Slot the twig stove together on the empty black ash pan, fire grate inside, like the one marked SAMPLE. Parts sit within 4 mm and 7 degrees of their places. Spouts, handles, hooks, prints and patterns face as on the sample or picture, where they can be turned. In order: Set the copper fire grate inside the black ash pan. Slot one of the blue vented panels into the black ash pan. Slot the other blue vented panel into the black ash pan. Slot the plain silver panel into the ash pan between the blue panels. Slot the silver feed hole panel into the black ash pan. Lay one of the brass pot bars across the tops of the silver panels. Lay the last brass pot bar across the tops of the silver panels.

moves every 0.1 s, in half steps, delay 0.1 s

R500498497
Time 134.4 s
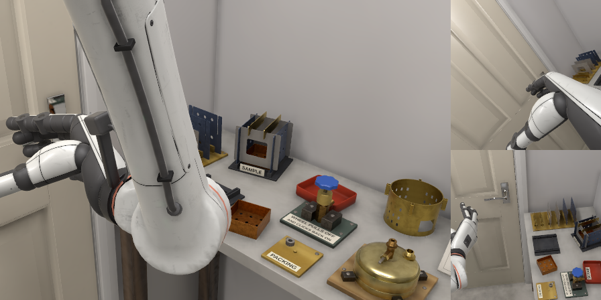C526 R433577384403522506503490599136t521485675i530648677m506649678r482650673l460647646e469476319

B505500500
B517500500
B532500500
R505502504 B545500500
B552500500
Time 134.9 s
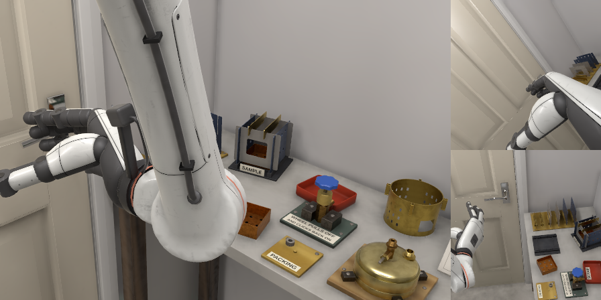C526 R441577393403522506504490599136t521484675i530648677m506649678r482650673l460647646e477476328

B554500500
B550500500
B540500500
B526500500
B511500500
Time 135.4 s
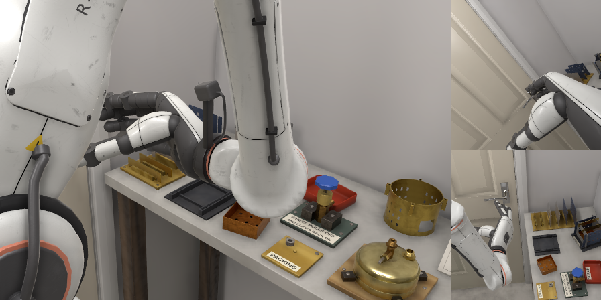C526 R457577411403522505503490599136t521484675i530648677m506649678r482650673l460647646e493476345

hold
hold
hold
hold
hold
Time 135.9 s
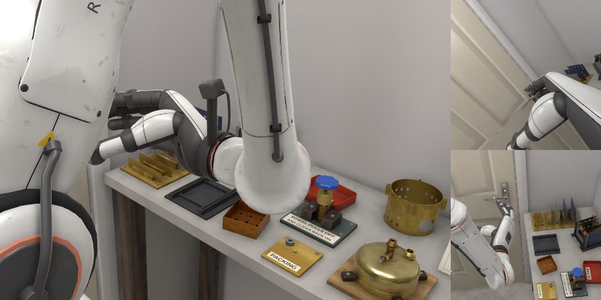C526 R457577411403522506503490599136t521484675i530648677m506649678r482650673l460647646e494476346

hold
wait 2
Ri501500500r500489502l500498501
Ri502500500m502500500r500447494l502472509
Ri503500500m503500500r502412457l508428497
Rr504425428l510413459
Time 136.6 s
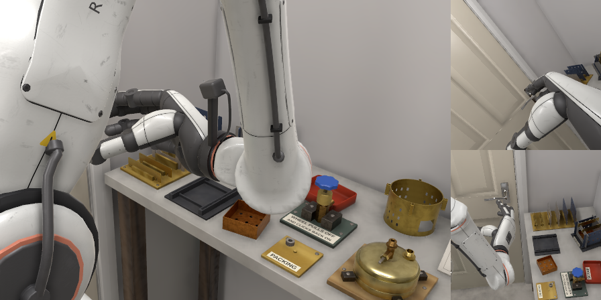C526 R457577411403522506503490599136t521485675i532648677m507649678r483593664l463613655e494476346

Rr502464436l506442434
Ri501500500r501493468l502480447
Rr501499493l500500475
Rr501500497l501500496
R503498500500500497500t500505501i500492501m500494500r500501493l501501496
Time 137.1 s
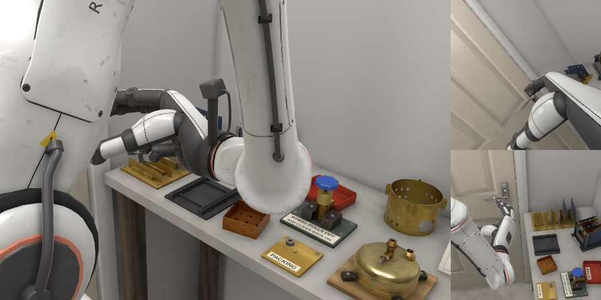C526 R457577411403522506503490599136t521484675i534648677m509649678r486556600l469554588e494476346

R510494503498502490500t500511501i500486501m500489500r500501494
R520488507496504483500t500512501i500486500m500488500
R531484510494506476500t500513500i500489500m500488500
R537482512492506470500t500512500i500495500m500488500
R538480514491508467500t500506500i500494500m500495500
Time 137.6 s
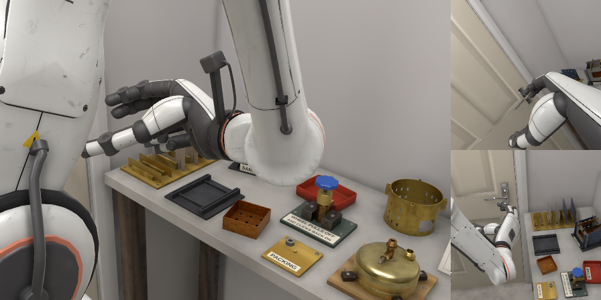C526 R464575414408539508506495600108t522502677i533630678m508632678r486557594l470555585e485470336

R538480516490508465500t500505500m501495500
R540482518490508465500t500503500i500499500m500499500r500500499l500500499
R538482516493508465500t500509501i500498501m500496500r500501497l500501497
R538480516493508465500t500501500i500499500m500499500r500501500l501500500
R537482518491508464500i500499500m500498500r500500501l500500501
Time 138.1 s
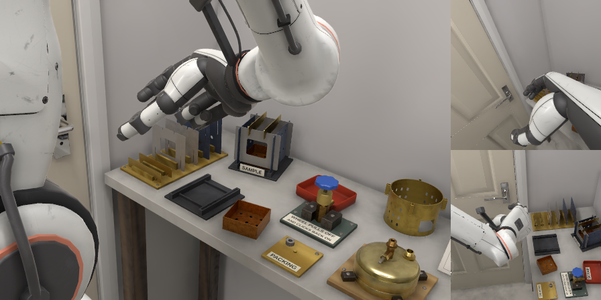C526 R476572419426566509513501599094t522510677i533626679m509627678r486557592l470556583e472465321

R537482518491508464500
R537484518491508464500
R537484518491508464500
R537484518490508465500
R537484518490508465500
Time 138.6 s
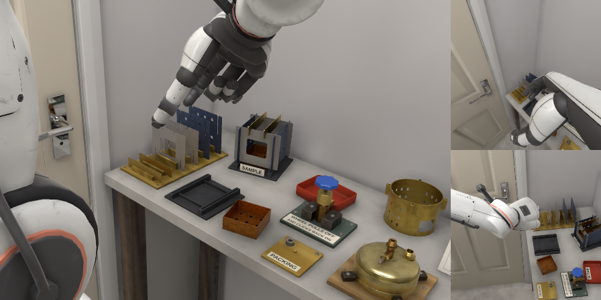C526 R488569425452587507522505597097t521507677i533626678m509626678r486557594l469556585e464465313

R537486518491508464500
R536488517491508464500
R536488517490508465500
R536488519490508465500
R536488519491508464500
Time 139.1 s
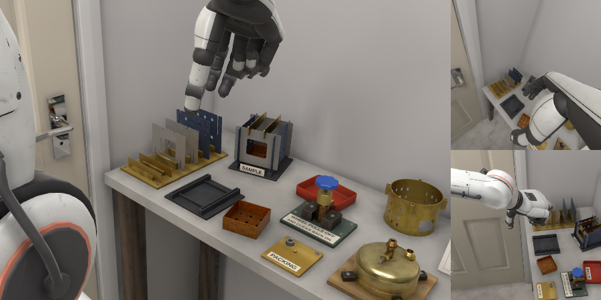C526 R500566430482598500531505595097t521507677i533626678m509626678r486557594l469556585e463465310

R537490518491508464500
R537492518488506464500
R537492518488506464500
R537492518490508465500
R533494517490508468500
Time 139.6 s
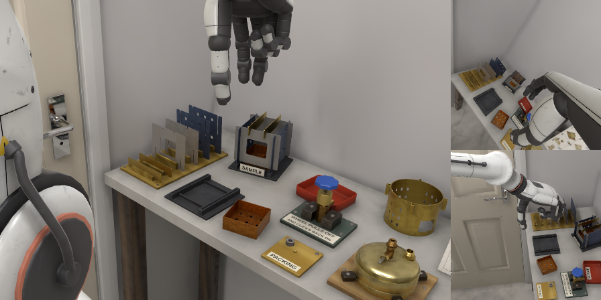C526 R512563435514599492539502592097t521507677i533626678m509626678r486557594l469556585e465465315

R527496512492506472500
R520498507495504481500
R512498502496502489500
hold
hold
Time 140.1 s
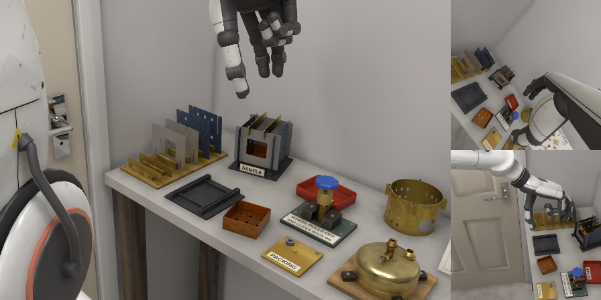C526 R517561438528595487543500590097t521507677i533626678m509626678r486557594l469556585e466465319

hold
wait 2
R501500496
R502498494
R501498496
hold
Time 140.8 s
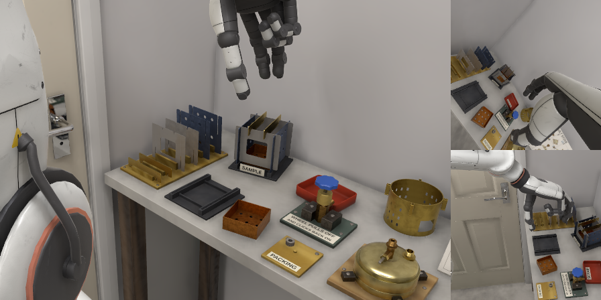C526 R517561437528595487543500591097t521507677i533626678m509626678r486557594l469556585e466465319

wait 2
R501502498
R501508498e500510500
R500518497e500522497
R500528497e500532497
R500536497e500538500
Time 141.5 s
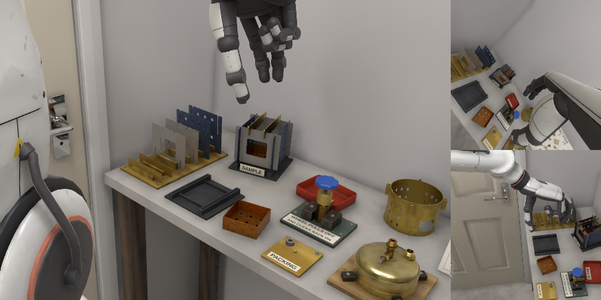C526 R517565437528595487543500590097t521507677i533626678m509626678r486557594l469556585e466469319

R501546498e502542501
R501554498e502544504
R501548498e500542500
R500542497e500542500
R500540497e500542497
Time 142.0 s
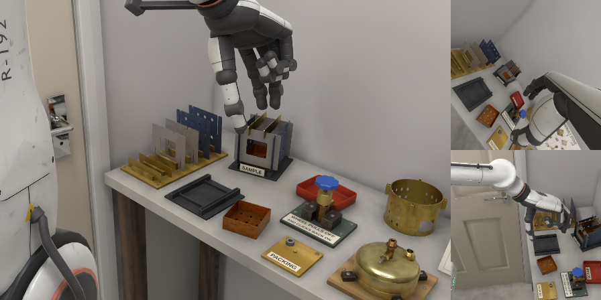C526 R517578437528595487542500591097t521507677i533626678m509626678r486557594l469556585e466481320

R500542497e498542499
R501536498e500540497
R501538498e498540499
R501538498e500540497
R500540497e498540499
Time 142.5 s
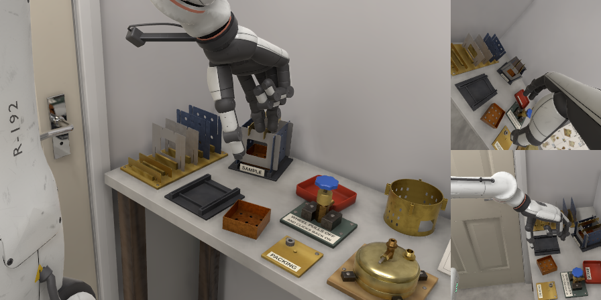C526 R517590437528595487542500591097t521507677i533626678m509626678r486557594l469556585e466492320

R500540497e500540500
R500536497e498540499
R501536498e500540497
R501538498e500542500
R501540498e500542500
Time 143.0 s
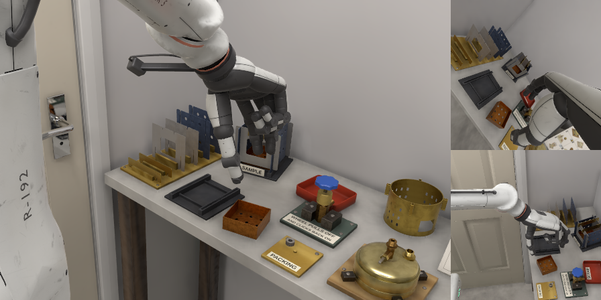C526 R517601437528595487543500591097t521507677i533626678m509626678r486557594l469556585e466503320

R500540497e500542500
R500540497e500540500
R501538498e500540500
R501538498e500540500
R500532497e500540497
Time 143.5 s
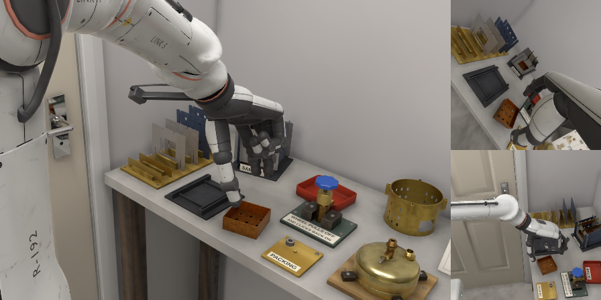C526 R517612437528595487543500591097t521507677i533626678m509626678r486557594l469556585e466515320

R500524497e499538494
R500514500e500524497
hold
hold
hold
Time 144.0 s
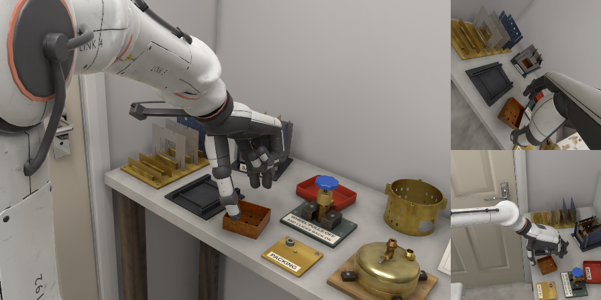C526 R517616437528595487543500591097t521507677i533626678m509626678r486557594l469556585e466520319

hold
hold
R501514498t500504500i500497500m500496500
R501528498501500498500t500505500i500496500m500495500
R501536498t500505500i500496500m500495500
R500534500t500505500i500496500m500495500
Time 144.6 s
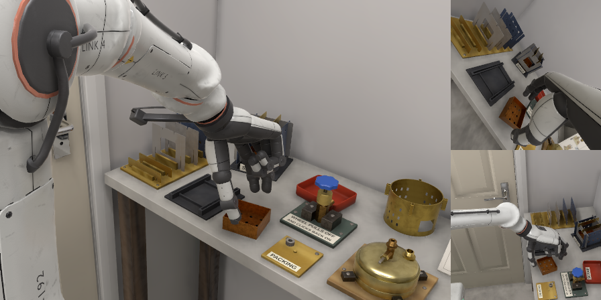C526 R517621437528595487543500590090t522511677i533623678m509622678r486557594l469556585e467520321

R501532498t500505500i500496500m500495500
R500526497i500496500m500495500
R500514497t500504500i500495500m500495500
Rt500504500i500495500m500495500
Rt500504500i500495500m500495500
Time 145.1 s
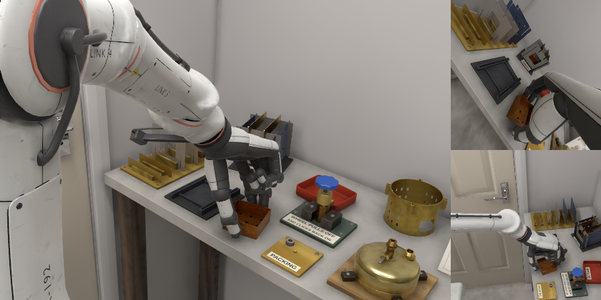C526 R517627437528595487542500591077t522517677i533616678m509615678r486557594l469556585e467520323

Rt500504500i500495500m500495500
Rt500504500i500495500m500495500
Rt500504500i500495500m500495500
R501500498t500504500i500495500m501500500
Rt500499500i500495500m500501500
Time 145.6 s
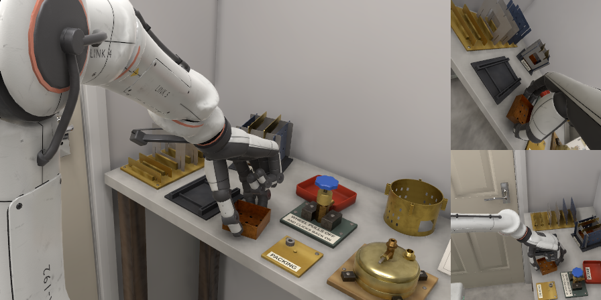C526 R517627437528595487542500591066t522522677i533609678m509608678r486557594l469556585e467520323

Rt500502500i500499500m500498500
Rt500509499i500496499m500494499r500501497l501500498
Rt501516498i500494499m500492498r500500496l501501496
Rt501518498i499493499m500492498r500500496
Rt501518498i499492499m500491498r500500496l501501496
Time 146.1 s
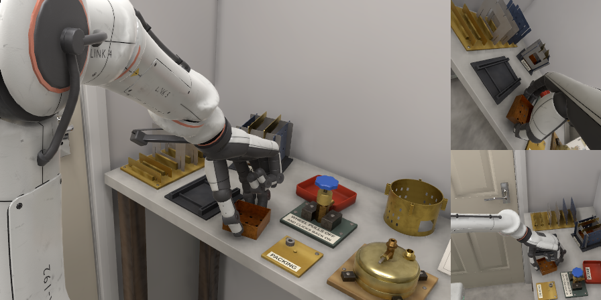C526 R517628438528595487542499591063t522523676i534607678m509607678r486557591l470556582e467520323

Ri499491499r500500496l501501497
R501496498r500500496l501501497
R501482498r500501496l500501497
R497462500
R487442513501504498500r499501496l500501497
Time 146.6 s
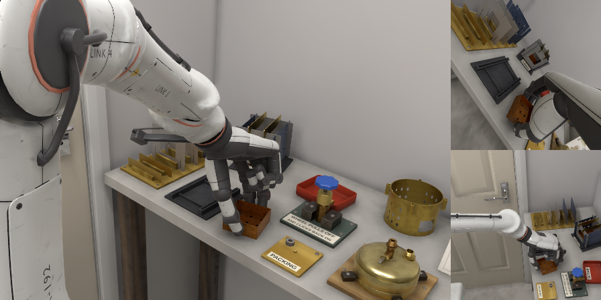C526 R518625437528595487543500591063t522523677i533607678m509607678r486558585l470558577e467520322

R475434526500510500500
R460444548500518500500r499501496l500501497
R445462563500524500500
R438482571500526500500
R440494569500524500500r500502499l500500499
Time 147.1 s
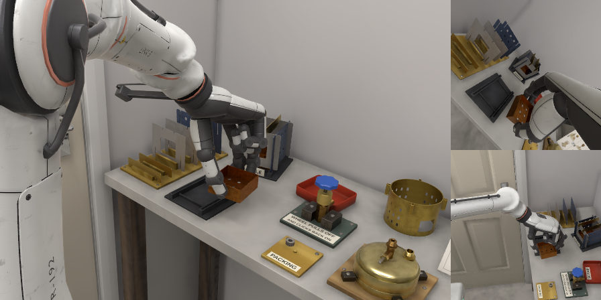C526 R507612449526595484556499583063t522523677i533607678m509607678r486559580l469559573e466522333

R454518552501518498500
R468538536501512498500
R484540516500506500500
R495530503
R500516500502500501500
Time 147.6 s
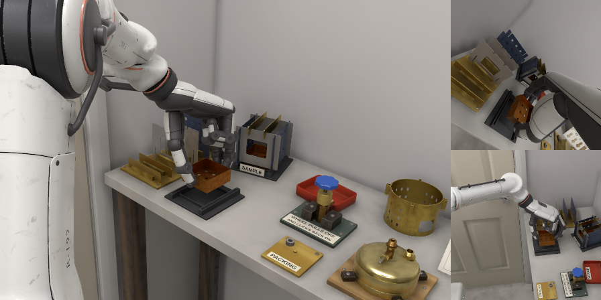C526 R498619460525595480566499575063t522523677i533607678m509607678r486560580l469559572e464526346

hold
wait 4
R500496497
hold
Rt502518498m499491498r500501499
hold
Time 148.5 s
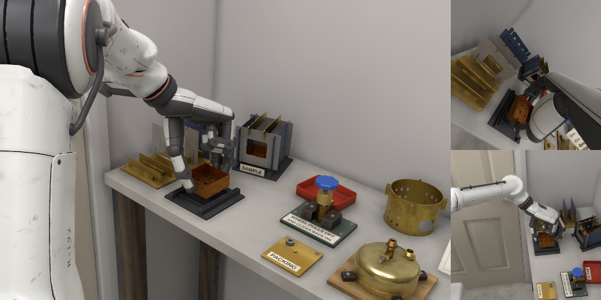C526 R498621460524595480566499575063t522523677i533607678m509607678r486560580l469559572e464526346

hold
R501500498
R500504497500498500500
R500508497500496503500
R500508497
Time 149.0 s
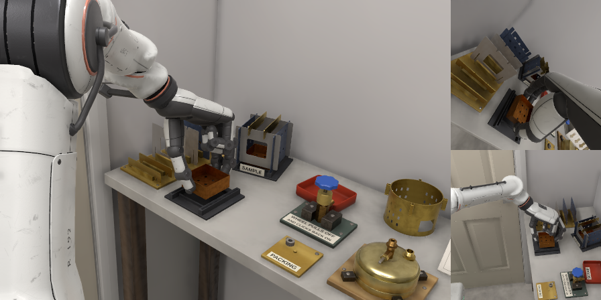C526 R497622460524595480566499575063t523523677i533607678m509607678r486561579l469559572e465526346

R501508496
R500508497
R500508497
R500508497
R500508497
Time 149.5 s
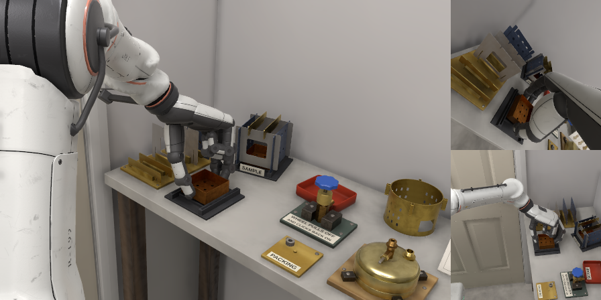C526 R497625460523595481565500576063t523523677i533607678m509607678r486561579l469559572e465526347

R501506498
R501502498
R500500497
Rt500517497
hold
Rt500512498i500494499m500494498
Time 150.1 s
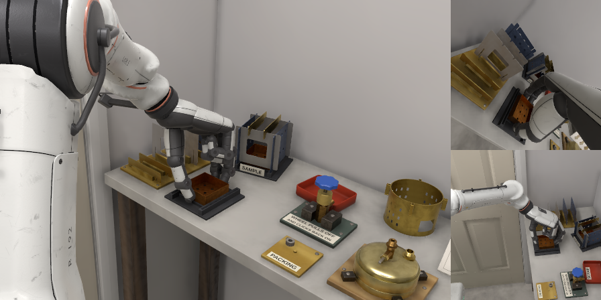C526 R497626460523595481565499576063t522523677i533607678m509607678r486561579l469559572e465526347

Rt500504500i500498500m500498500
Rt500499500i500501500m500501500
Rt500499500i500502500m500502500
Rt500499500i500502500m500502500
Rt500498500i500503500m500502500
Rt500494500i500508500m500506500r500499502l500499502
Rt500490500i500515500m500512500r500498506l501498505
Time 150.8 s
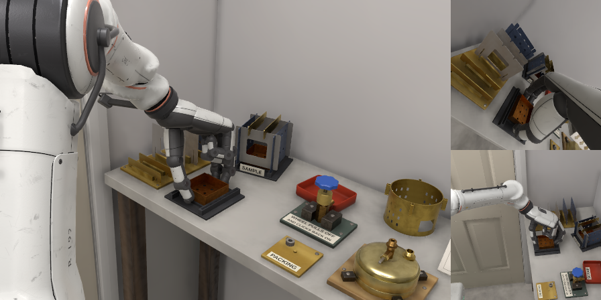C526 R497626460523595481565499576071t522519677i533611678m509611678r486561580l469559573e465526347

Rt500493500i500513500r500498505l502496506
Rt499496500i500506500r500498508l501498507
Ri500499500r500500506
Rr499500505l500500505
Rr500500503
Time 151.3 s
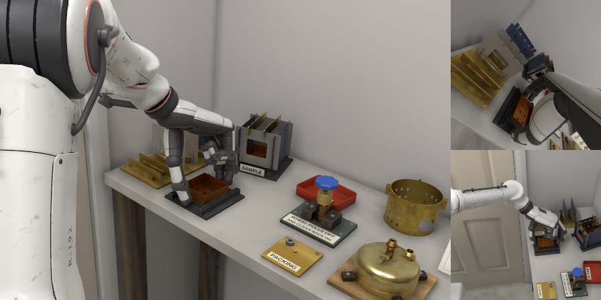C526 R497626460523595481565499576089t521511677i533621678m509621678r486558590l469556582e465526347

Rr500500503l501500503
R501494498r500499502
R501484498r500499502
R500476497
R500470497
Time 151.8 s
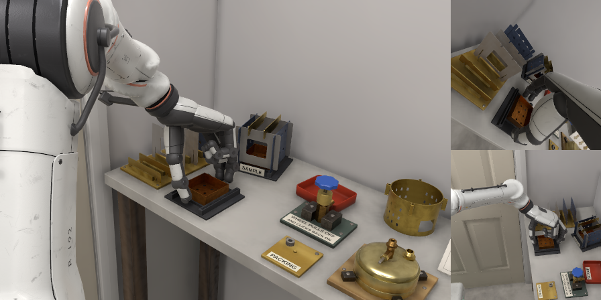C526 R497623460523595481565499576089t521511677i533621678m509621678r486557593l470556585e465526346

R500472497
R500482497
hold
hold
R500496500m500499500
R500480500t500506500i501494500m500494500
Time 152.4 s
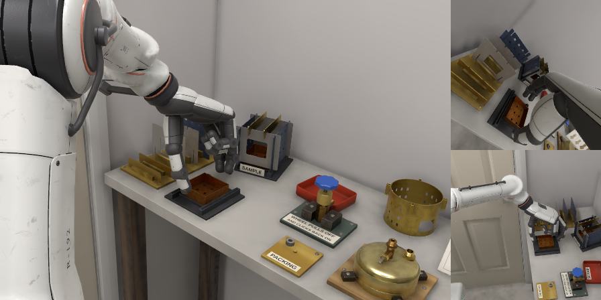C526 R497620460523595481565499576089t521511677i533621678m509621678r486557594l470556585e465526345

R502460501t500512500i501489500m500488500
R501434514505500504500i500488500m500488500
R501420530508500509500t500511500i500488500m500488500
R502424554513500516500t500510500i500488500m500487500
R503440575516500521500t500509500i500488500m500487500
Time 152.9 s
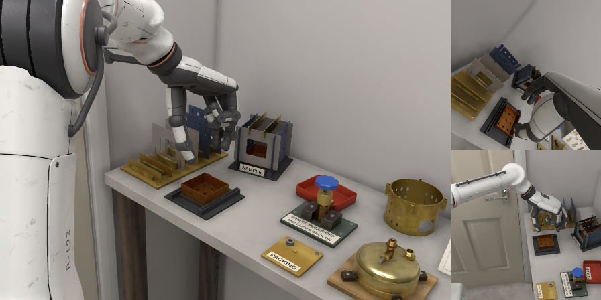C526 R497603467517598486565499576056t521526677i534604678m509603678r486557594l470556585e466526345

R501454589521498525500t500510500i500489500m500494500
R501464595525500526500t500510500i500494500m500494500
R501470595525500526500t500500499i500499500m500498500
R503472596525500526500t500505499i499496499m500494499r500500498l500500498
R504474595525500526500t500503500i500499500m500499500r500500501l500499500
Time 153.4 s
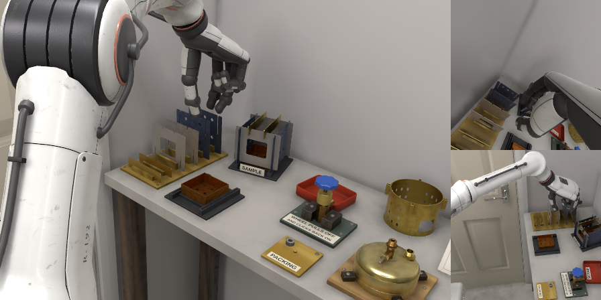C526 R496594495493600505565500576037t521535676i534594678m509593678r486557593l470556584e470533360

R501484589525500523500t500505500i500497500m500498499r500500499l500500499
R501506571522500521500t500499500i500501500m500501500r500500501l500500501
R500530550516500516500t500501500
R501540527511502509500i500501500
R501536511
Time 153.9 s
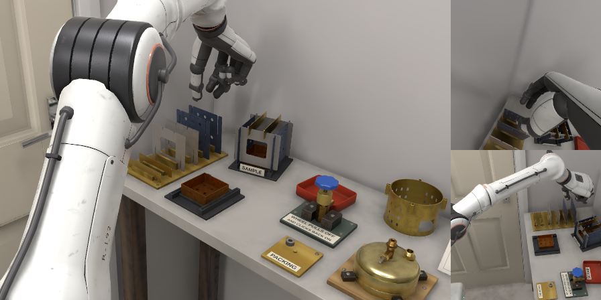C526 R495597513477596519565500576032t522540676i533593678m509592678r486557593l469556584e475541370

R500520500l501500500
R501504496503500500500
hold
hold
hold
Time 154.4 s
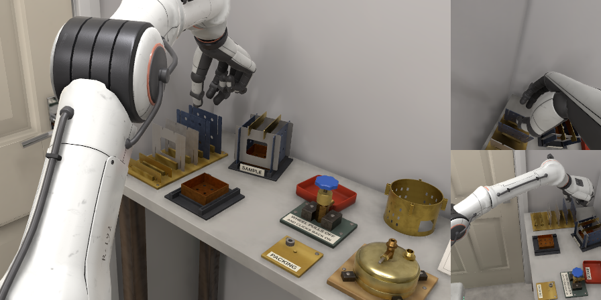C526 R496599513477595521565499576031t522540676i534593678m509592678r486557594l470556584e475540369

hold
R500510497t500504500i500495500m500495500
R500520497
R498528499t500504500i500495500m500495500
R500526497t500504500i500495500m500495500
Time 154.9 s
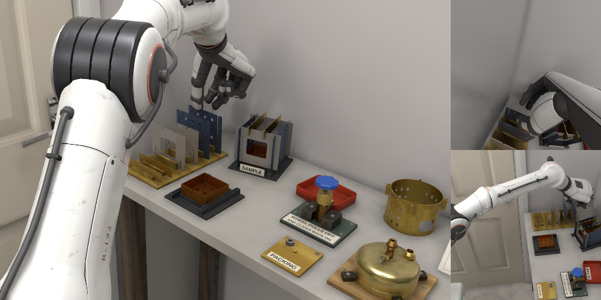C526 R495604513477595520565499576023t522544676i534588678m509588678r486557594l470556584e475540370

R500524497i500495500m500495500
R500516497t499504500i500495500m500495500
R500510497t499504500i500495500m500495500
Rt500504500i500495500m500495500
Rt500504500i500494500m500495500
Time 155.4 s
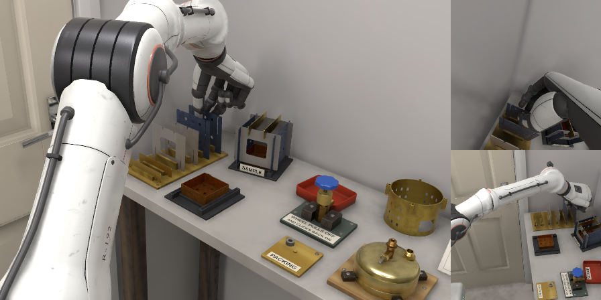C526 R495608513477595520565499576009t521550676i534581678m509580678r486557594l470556584e475540370

Rt500504500i500494500m500495500
Rt500504500i500494500m500495500
Rt500504500
Rt500504500
Rt501508497i499495498m500496498r500500499l500500499
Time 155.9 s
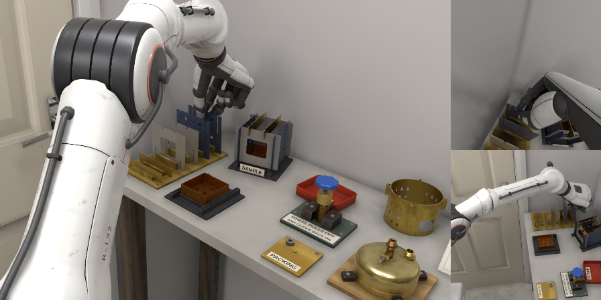C526 R495608513477595521565499576000t521554677i534574679m509575678r486557594l470556584e475540370

Rt502518493i497491496m499492495r500500496l500500496
Rt503525490i496487494m499488493l501500496
Rr500500496l501501496
Rr500500496l501501496
Rr500500496
Rr500501496l500501497
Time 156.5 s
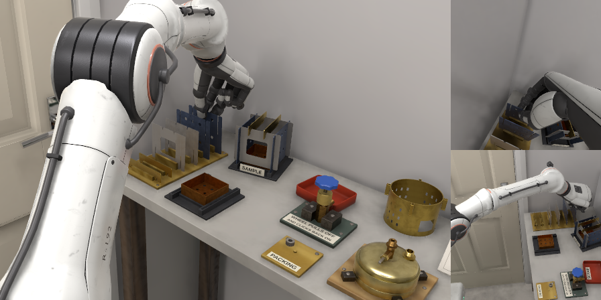C526 R495608513477595521565499576000t521556676i533573678m509573677r486557587l470557578e475540370

Rr500501496l500501497
R500494497
Rr499501496l500501497
hold
hold
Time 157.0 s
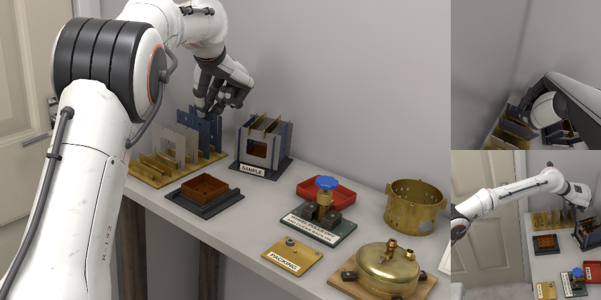C526 R495608513477595521565499576000t521556676i533573678m509573677r486558582l469558574e475540370

R500482497r500502498l500501499
R500464497
R500440497
R500426497
R499410494500496500500
